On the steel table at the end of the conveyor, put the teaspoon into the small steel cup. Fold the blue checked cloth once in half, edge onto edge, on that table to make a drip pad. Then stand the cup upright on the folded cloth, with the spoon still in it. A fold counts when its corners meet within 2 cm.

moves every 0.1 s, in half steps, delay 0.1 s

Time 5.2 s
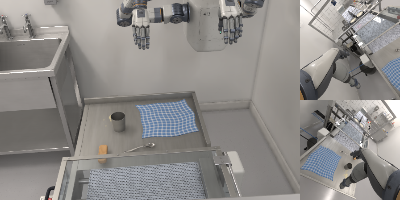C535 R486643566500600500505500400096t515488623i521606624m504606625r487607622l472604602e458638634 L563619523500600500496500600096t515512623i521394624m504394625r487393622l472396602e608605585

hold
Rm500498500
Ri498500500m500481499r500489501l500498501
Ri496500500m500456485r500458494l502476507
Ri495500500m502446462r502437467l506446496
Rm502460457r503451448l507440468
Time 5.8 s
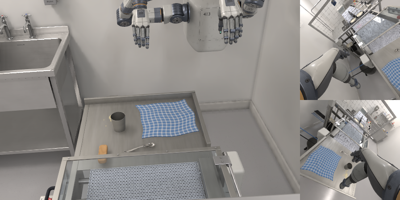C535 R486643566500600500505500400080t515488623i517606624m504560608r488561612l474575609e458638634 L563619523500600500496500600096t515512623i521394624m504394625r487393622l472396602e608605585

Ri498500500m502484470l505463455
Rl501490466
Rm500499494l500500486
Rm500500496r500501495l500501494
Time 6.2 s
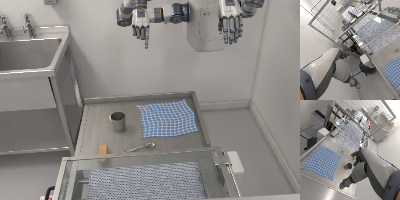C535 R486643566500600500505500400072t515488623i515605624m506544577r490540571l478538563e458638634 L563619523500600500496500600096t515512623i521394624m504394625r487393622l472396602e608605585

Rm500500497
hold
R498502499r500500499
R496502495501502498500
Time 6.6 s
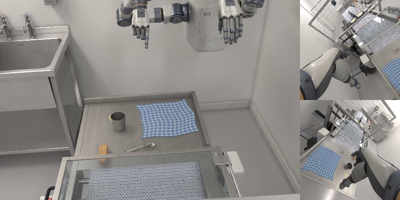C535 R486643566500600500505500400072t515488623i515606624m506544575r490541566l479539560e458638634 L563619523500600500496500600096t515512623i521394624m504394625r487393622l472396602e608605585

R494504495499502497500
R494504495499502497500
R492506494499502497500
R491506491500502496500
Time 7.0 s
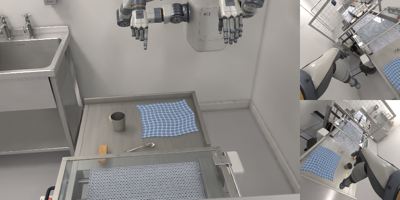C535 R485643565502600500504500400072t515488623i515606624m506544575r490541566l479539560e458639634 L563619523500600500496500600096t515512623i521394624m504394625r487393622l472396602e608605585

R492508489500502496500e501510494 Le500500500
R492508489500502496500e502512492
R491508486500502496500e501510494
R489512486500502496500e502510496
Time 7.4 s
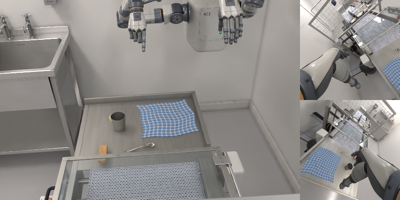C535 R483645562505600500502499400072t515488623i515606624m506544575r490541566l479539560e458640633 L563619523500600500496500600096t515512623i521394624m504394625r487393622l472396602e608605585

R490514484500502496500e501512494 Le501498498
R491514482500502496500e501514494
R494514481500502496500e502512488
R495514479500502496500e502512488
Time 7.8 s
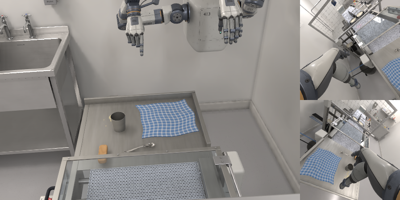C535 R481649558509600500501500400072t515488623i515606624m506544575r490541566l479539560e458643631 L563619523500600500496500600096t515512623i521394624m504394625r487393622l472396602e608605585

R496516478500500496500e503510486
R497516476500500496500e503510486
R499516475499500497500e504510484
R502516474499500497500e503506486
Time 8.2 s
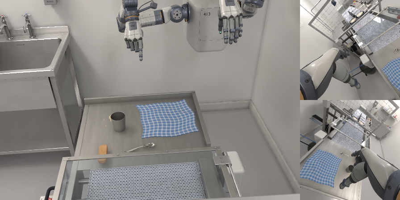C535 R480652553512599500501500400072t515488623i515606624m506544575r490541566l479539560e459645628 L563619523500600500496500600096t515512623i521394624m504394625r487393622l472396602e608605585

R505516473499498497500e505504478
R504514471500498500500e505506478
R504512471499498502500e505502478
R506510471499496502500e505500478
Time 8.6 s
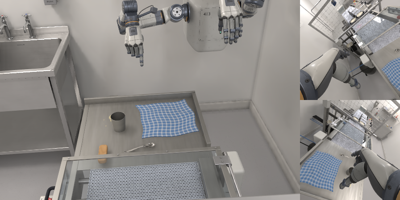C535 R481655547513599500502500400072t515488623i515606624m506544575r490541566l479539560e459646624 L563619523500600500496500600096t515512623i521394624m504394625r487393622l472396602e608605585

R508510471501496503500e506498476
R508508472500498504500e506494476
R508506472499498506500e505494482
R505504473499496506500e504492484
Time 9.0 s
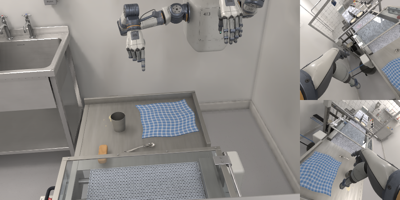C535 R483657540509600501505500400072t515488623i515606624m506544575r490541566l479539560e461645618 L563619523500600500496500600096t515512623i521394624m504394625r487393622l472396602e608605585

R504502475499496506500e504488484
R503500477499498506500e503486486
R502498479498498508500e504484484
R501498480500500509500e504484484
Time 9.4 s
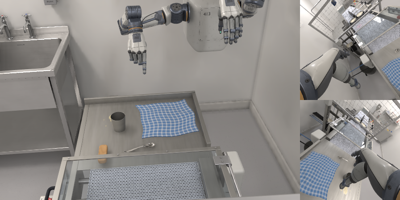C535 R483657535504600500507500400072t515488623i515606624m506544575r490541566l479539560e462642615 L563619523500600500496500600096t515512623i521394624m504394625r487393622l472396602e608605585

R500498482500500509500e504488488
R498496483498500508500e501484489
R496496487498500508500e502486492
R497496489498500508500e502490492
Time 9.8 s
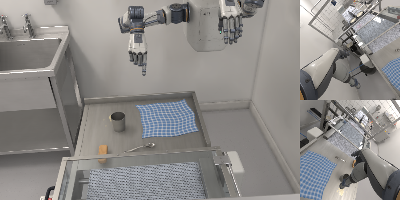C535 R483656531497600500507500400072t515488623i515606624m506544575r490541566l479539560e463639612 L563619523500600500496500600096t515512623i521394624m504394625r487393622l472396602e608605585

R497496489499500506500e502490492
R496496491499500506500e503488495 Le503498499
R497498494500500504500e504492497
R496498495500500504500e503492499
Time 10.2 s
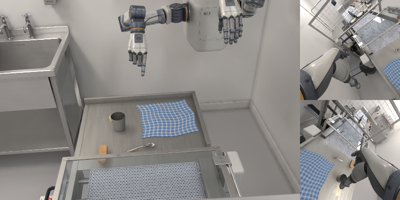C535 R482655529493600499507500400072t515488623i515606624m506544575r490541566l479539560e463637611 L563619523500600500496500600096t515512623i521394624m504394625r487393622l472396602e608605585

R497498496
R499498497
hold
hold
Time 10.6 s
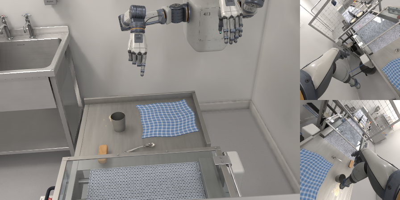C535 R481655529492600499507500400072t515488623i515606624m506544575r490541566l479539560e463636611 L563619523500600500496500600096t515512623i521394624m504394625r487393622l472396602e608605585

R498514486499500502500t500503501i500497501
R496532469t500512501i500489501
R494552450500500504500i500489501
R492566437500498504500t500511500i500487496
